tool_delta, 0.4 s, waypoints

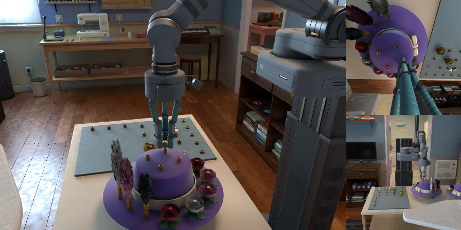R -20 390 692, 0 100 -1, -87 0 49, 17. Camera 1336, 0 41 91, 100 0 0

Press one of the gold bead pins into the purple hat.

R499501519500500500491
